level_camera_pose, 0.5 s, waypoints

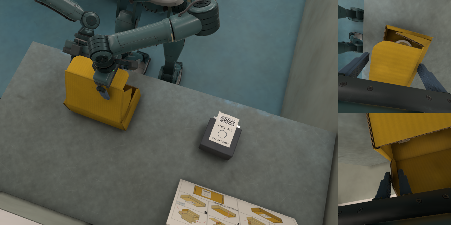R -344 954 464, -31 46 -83, 93 -2 -36, 17. L -190 904 421, 0 100 -1, -33 -1 -94, 110. Base. Camera 1080, 0 95 32, 100 0 0
R414739366469546417593498464017 L452726355500600499467499406110 B500500500

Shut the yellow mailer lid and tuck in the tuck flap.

R417735374466546418591496460017
